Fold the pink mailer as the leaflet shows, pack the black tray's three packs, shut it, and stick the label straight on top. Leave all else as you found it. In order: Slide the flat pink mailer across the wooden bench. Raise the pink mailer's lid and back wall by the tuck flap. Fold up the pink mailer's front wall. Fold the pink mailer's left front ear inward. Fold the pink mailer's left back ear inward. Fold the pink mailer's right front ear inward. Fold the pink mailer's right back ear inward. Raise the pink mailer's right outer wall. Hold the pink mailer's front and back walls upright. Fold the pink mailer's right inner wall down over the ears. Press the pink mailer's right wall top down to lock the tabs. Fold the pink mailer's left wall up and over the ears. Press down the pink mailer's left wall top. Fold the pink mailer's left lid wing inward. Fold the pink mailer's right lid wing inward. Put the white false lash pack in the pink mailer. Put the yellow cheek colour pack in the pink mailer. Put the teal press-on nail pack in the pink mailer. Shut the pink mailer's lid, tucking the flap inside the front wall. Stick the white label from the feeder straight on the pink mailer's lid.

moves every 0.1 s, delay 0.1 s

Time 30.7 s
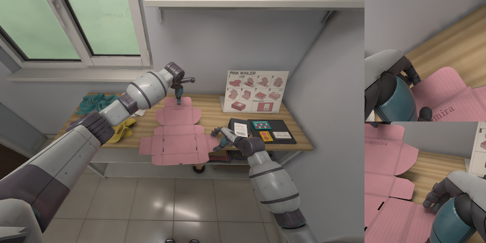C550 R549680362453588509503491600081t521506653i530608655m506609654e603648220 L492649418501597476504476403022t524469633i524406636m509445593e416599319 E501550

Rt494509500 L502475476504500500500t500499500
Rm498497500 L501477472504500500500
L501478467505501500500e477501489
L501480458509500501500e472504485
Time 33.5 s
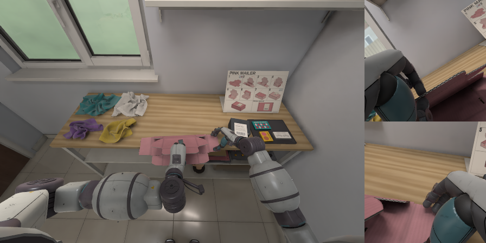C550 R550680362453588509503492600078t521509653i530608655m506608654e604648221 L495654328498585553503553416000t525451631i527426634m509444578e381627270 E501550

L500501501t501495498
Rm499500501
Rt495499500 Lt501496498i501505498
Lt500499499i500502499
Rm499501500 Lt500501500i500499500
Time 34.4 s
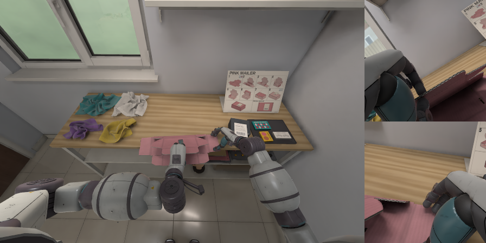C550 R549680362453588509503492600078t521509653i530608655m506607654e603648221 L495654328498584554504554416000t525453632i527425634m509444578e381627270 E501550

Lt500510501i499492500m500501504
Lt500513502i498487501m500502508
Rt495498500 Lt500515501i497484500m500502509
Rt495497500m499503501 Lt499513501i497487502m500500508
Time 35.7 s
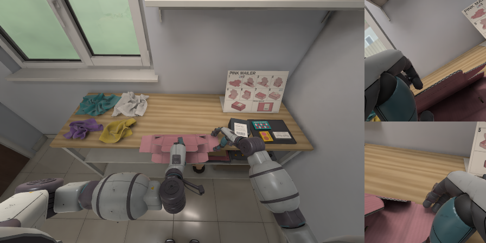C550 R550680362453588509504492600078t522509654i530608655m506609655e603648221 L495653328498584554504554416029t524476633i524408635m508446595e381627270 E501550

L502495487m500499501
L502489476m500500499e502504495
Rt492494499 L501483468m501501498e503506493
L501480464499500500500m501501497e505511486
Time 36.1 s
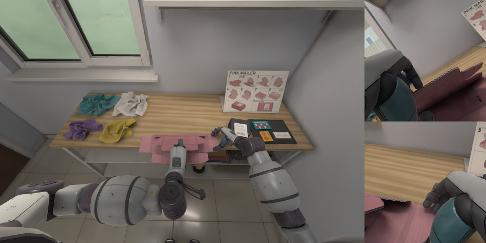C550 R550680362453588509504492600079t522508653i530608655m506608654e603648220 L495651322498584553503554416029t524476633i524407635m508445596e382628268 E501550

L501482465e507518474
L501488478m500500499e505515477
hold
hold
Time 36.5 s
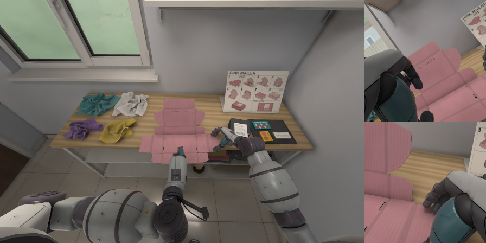C550 R550680362453588509504492600079t522509653i530608655m506609655e603648221 L496644308498585553503553415029t524476633i524407635m509446593e384633260 E501550

hold
Rt492493499
hold
R499498499501498499500t491490498i500504499m500505500 L499502501
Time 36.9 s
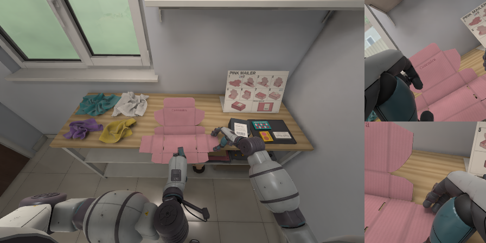C550 R550680362453588509504492600079t522508653i530608655m506608655e603648220 L496644308498585553503553415029t524476633i524407635m509446593e384633259 E501550

R498477500501495498500t491489498i500504500 L498504503
R496466500503490497500 L494509507
R494470499504486495500t505502501m500499500 L488516510
R491486495503484493500t507506502 L483523512499500500500
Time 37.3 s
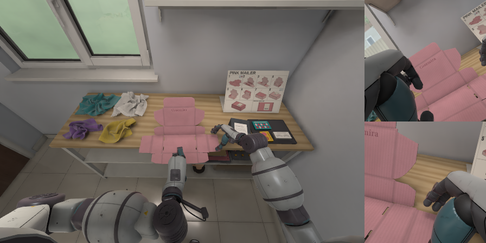C550 R549672362455589507497490599093t514498652i530612655m506613655e607646223 L494645309498585553504553415029t524476633i524407635m509446593e382632259 E501550

R489492495503483492500t507506501 L482524514e477484497
R490496495503482492500 L481524515498500500500e479483498
R491497496503482493500 L482524514e480485497
R490498496503483493500 L484523513e483487496
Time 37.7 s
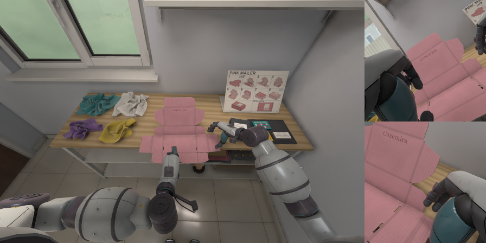C550 R545668360464593502472487595087t521504653i530612655m506612655e617640230 L487655315498585552503552415029t524476633i524407635m509446593e373627257 E501550

R489498496503483493500 L485521512499500500500e486489497
R488497498503482493500 L487519511e488491498
R487499500502482494500 L489518509
R486499503502482495500 L492515508
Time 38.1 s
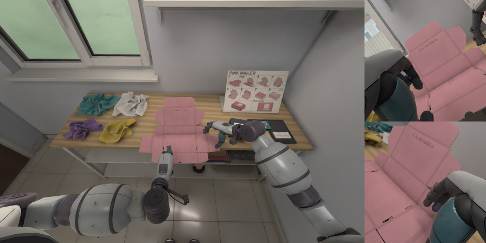C550 R541667358475597499447487584086t521505653i530612655m506612655e622635239 L481664321498586551503551414029t524476633i524407635m509446593e368622256 E501550

R486500504502482495500 L493512507499500500500
R485501505502482495500 L496510505
R484501506502482495500 L498508504
R484501507502482496500 L499508504
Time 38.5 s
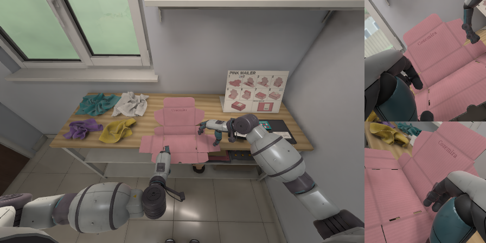C550 R535666360483599497426489567086t521505653i530612655m506612655e623632250 L478669324498586550503550414029t524476633i524407635m509446593e366621255 E501550

R484502508501482496500 L500507503
R484502508501482495500 L500507503
R484502508502482495500 L500507503
R483502508502482496500 L499506503
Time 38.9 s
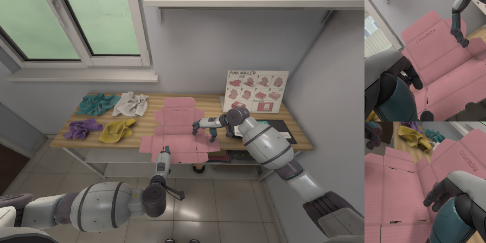C550 R529667363491600497411494545086t521505653i530612655m506612655e619629262 L478672325498587550503550414029t524476633i524407635m509446593e366621255 E501550

R483502508501482496500 L500506503
R482503508501481495500 L500507504e500499504
R479505507502481495500 L500509504
R473512506502484496500 L500513504
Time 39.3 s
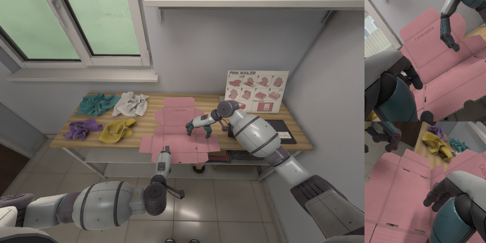C550 R522668366499600498402499519086t521505653i530612655m506612655e612627275 L477674327498587550503550414029t524476633i524407635m509446593e367621256 E501550

R464520503501489497500 L500517503
R464526501500494498500 L500520502
R476527500 L499521501
R490525500 L500520503e503503501
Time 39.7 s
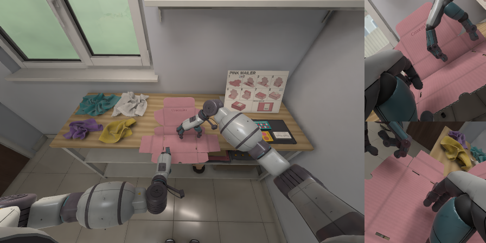C550 R509675367504600500400504501086t521505653i530612655m506612655e601628283 L477681328498587550503550414029t524476633i524407635m509446593e368623255 E501550

R498521499 L501517508
R500515499 L501511515499500500500
R501515499 L499504522498500500500
L498493523493500499500
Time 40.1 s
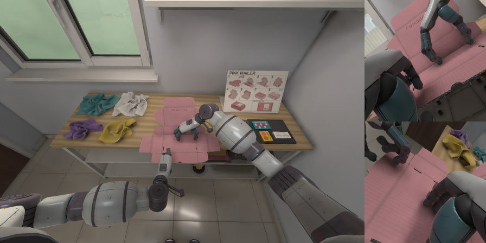C550 R505681369501600500400501501085t521505653i530611655m506610654e598630284 L477688332498587550503550413029t524476633i524407635m509446593e370624257 E501550

Rm500502501 L499483517487500499500e494485519
Ri499501500 L499476513482500499500e493481524
Rm500503502 L499476513480500500500e494481525
L500476519482501500500e497482526
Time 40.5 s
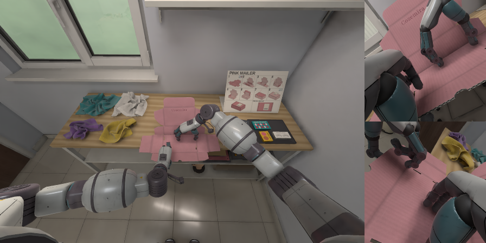C550 R505681369499600500400499501085t521504653i530610655m506609654e598631283 L477683338499593536504536407030t525477634i524407635m509446593e368619264 E501550

Rt500500501m500504502 L500475527486501499500e500482527
Ri499502500 L499480535491500499500e503485525
Rm500505502 L499490541495500500500t499498499e507490522
L499500540497500500500e509495518
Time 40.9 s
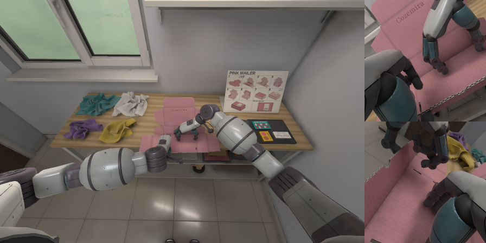C550 R505681368500600501400500501084t521505654i530610655m506609654e598631283 L477675346500599517504517401030t525477634i524407635m509446593e368613274 E501550

Rm500506502 L499507533e508498513
Ri499503500 L499508522t499498498
Rm500507502 L499504512
hold
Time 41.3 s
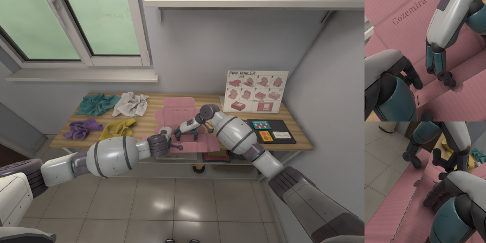C550 R505681368500600501400500501084t521505654i530610655m506610654e598631283 L476676358500599514504514401030t524477633i524407635m509446593e371612279 E501550

Rt500499499m500507502 Lt500498499
hold
Rm500508502 L500502503t500499500e502506495
Le505516486
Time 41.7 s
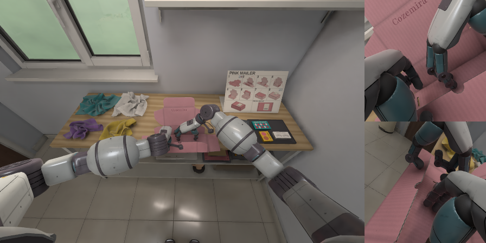C550 R506681369499600501400499501085t521505653i530611655m506610654e598631283 L476676359500599514504514401028t524475632i524407635m509446593e371612279 E501550

Le508524479
Lt501500501e510527475
Rm500508502 Le512528474
L500502502e514527474
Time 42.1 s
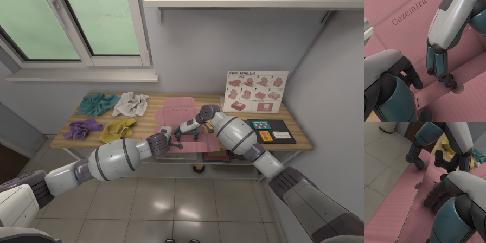C550 R506681369499600501400499501086t521505653i530611655m506610654e598631283 L476676359500599514504514401028t523475633i524407635m509446593e374620272 E501550

Rm500509502 Le516527473
Rt500500501 L500502502t501501500e518527473
Le520527473
Le522527472
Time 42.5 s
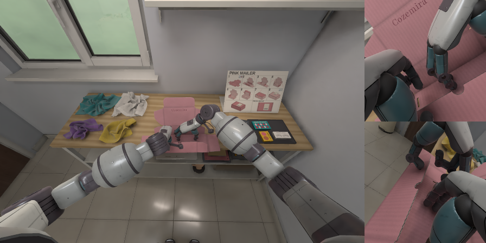C550 R506681369499600501400499501086t521505653i530611655m506610654e598631283 L476676359500599513504513401029t524476633i524407635m509446593e380630262 E501550

Rm500510503 Lt501500501e524526472
Rt500499500m500506502 L500502502e526525472
Rt500503500i500498500m500501501 Le529524472
Rt500507500i500494500m500499500 Lt501500500e531523472
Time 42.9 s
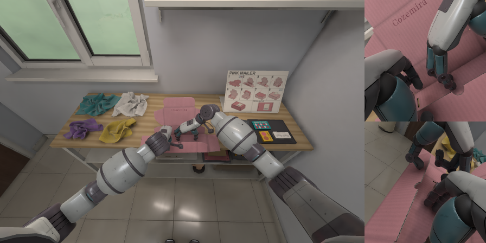C550 R506681369500600501400500501086t521504654i529612655m506610654e598631283 L476676359500599513503513401029t524476634i524407635m509446593e389641251 E501550

Rt500510500i500492500m500498500 L500503502e533522472
Rt500509500 Le535521473
Rt500506500i501495501m500500501 Le538519474
Rt500502500i501497501 L500502502e540517474
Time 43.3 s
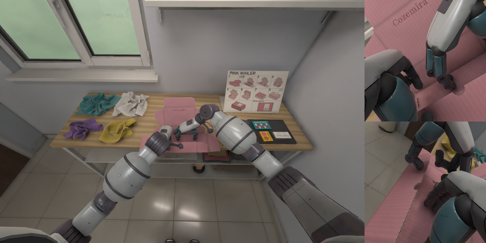C550 R505681368500600501400500501080t521509654i529611654m506608653e598631283 L476676359500599513504513401029t525476633i524407635m509446593e403649240 E501550

Rt500501500m499502501 Le542516475
Rt500499500i500498500 Le543514476
Rt500498500 Le545512478
Rt500497500i501499500 Le544509480
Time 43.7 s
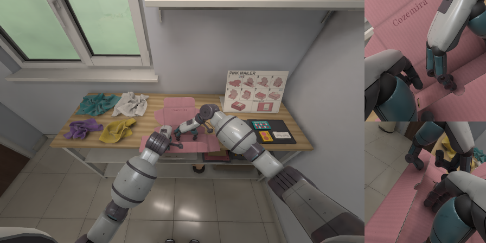C550 R505681369500600500400500501080t521509654i529611654m506609654e598631283 L476676359500599513504513401029t525476633i524407635m509446593e420656231 E501550

Rm500502501 Lt499499499e529506487
hold
Rt500497500
hold
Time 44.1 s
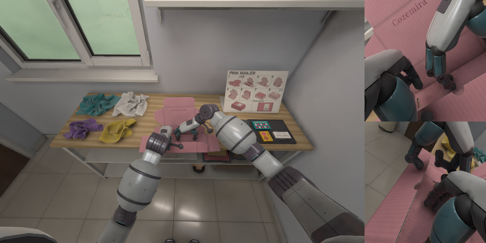C550 R505681368500600501400500501080t521509654i529611654m506609653e598631283 L476676359500599514504514401029t524476633i524407635m509446593e432658225 E501550

hold
L497492484499502501500t498503506i499497505e474496498
L494482467497504502500t498508513i498497508e461494491
Rm499502501 L486475462498509504500t495512517i497492514e456491487
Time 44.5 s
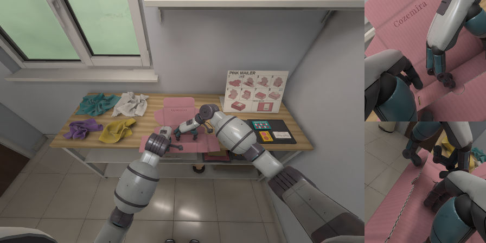C550 R505681368500600500400500501081t521508654i530611654m507609653e597631283 L475673354499599513502513401032t523478636i524405638m509446593e428658224 E501550

Ri500499501 L482474466499514505500t494509514i498491514
L479477471499517505500t500509508
L479482474499517505500t502508503i500490504
Rt500498500 L479487477500517506500t504508500i500489501
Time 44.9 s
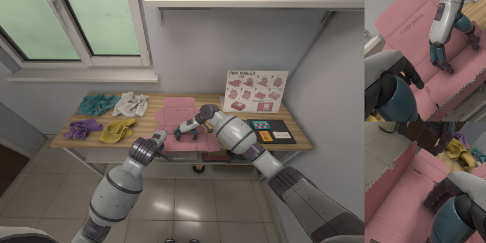C550 R505681369500600500400500501082t521507654i529611655m506609654e598631283 L468663341494599513482512402051t520492653i521395654m509446593e409654219 E501550

L480490479500517506500t503511500i500487501
L480493481500518505500t500512499i500489500
L480495483500518505500t499511500i501492500
L480497483500517505500t499511498i501491498
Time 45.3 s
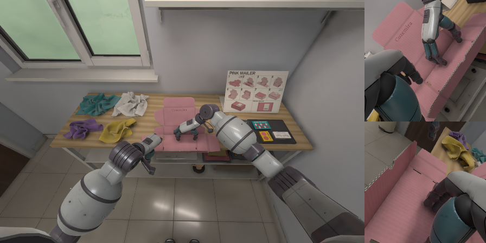C550 R505681369500600500400500501082t521507654i529611655m506609654e598631283 L460659332489598517457511410072t522505653i521378655m509446593e388644216 E501550

L480497483500517505500
L480497484500517505500
L480497484500517505500
L479498484500517505500
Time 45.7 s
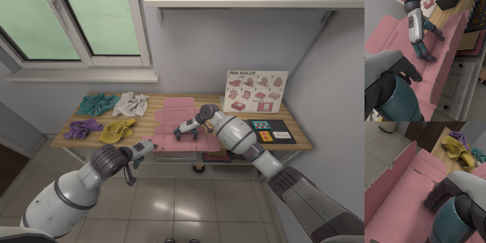C550 R505681369500600500400500501082t521507654i529611655m506609654e598631283 L452657324486597521436507424083t522513652i522374654m509446593e368630213 E501550

L479498483500517505500
L480497484500517506500
L482497485500516505500
L488498491500510503500
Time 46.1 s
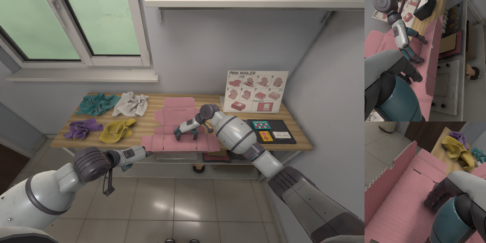C550 R505681369500600500400500501082t521507654i529611655m506609654e598631283 L443655317483595526419501442083t522514651i522374654m509446593e350610212 E501550

hold
hold
hold
hold
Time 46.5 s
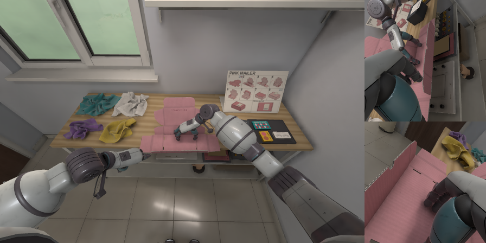C550 R505681369500600500400500501083t521507654i529611655m506609654e598631283 L441655315483595527415500447083t522514651i522374654m509446593e344601212 E501550

hold
L499501503
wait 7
Lm500500502
Li503496499m499498518
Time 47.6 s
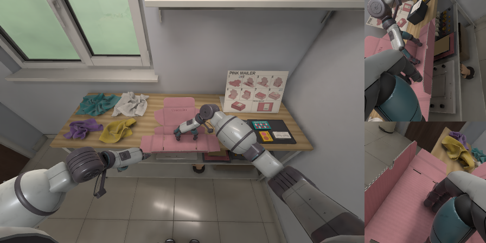C550 R505681369500600500400500501083t521507654i529611655m506609654e598631283 L441655315483595527415500447083t522514651i522374654m509446593e344601212 E501550

Li506496499m498476546
Li507497499m497448555
Lm499437538
Lm500454514
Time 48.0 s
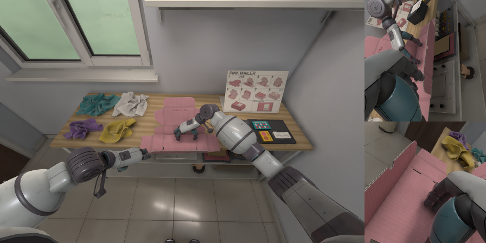C550 R505681369500600500400500501083t521507654i529611655m506609654e598631283 L441655315483595527415500447101t522514651i528375655m506410649e344601212 E501550

Lm500475501
Lm500486500
hold
hold
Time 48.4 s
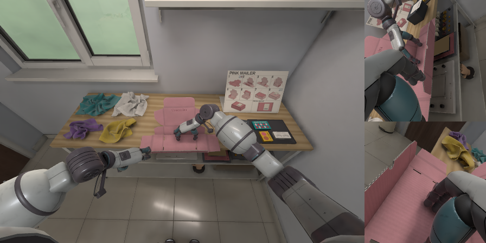C550 R505681369500600500400500501083t521507654i529611655m506609654e598631283 L441655315483595527415500447119t522514651i529376655m506372654e344601212 E501550

hold
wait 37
L497519506501507502500
L494537510502514505500
L493546514502515506500
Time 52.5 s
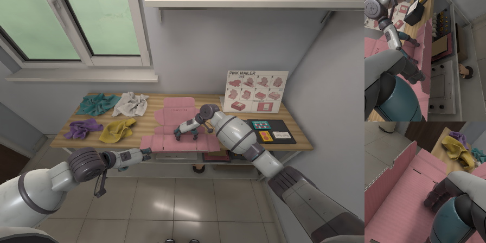C550 R505681369500600500400500501083t521507654i529611655m506609654e598631283 L440660317483594529412499452119t522514651i529376655m506370655e344601213 E501550

L495544517502512504500
L497538520501507502500
L498530523
L499517524498500499500
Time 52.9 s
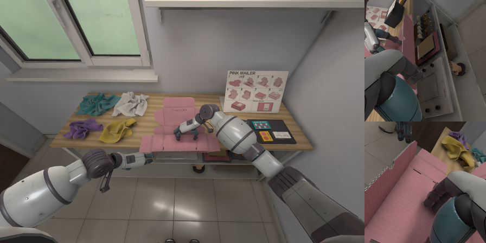C550 R505681369500600500400500501083t521507654i529611655m506609654e598631283 L438676324482592534406494465119t522514651i529376655m506370655e345604219 E501550

L500506524497500499500e508512516
L501499525496500499500
L503498524495500498500
L506495528493499497500m499500500
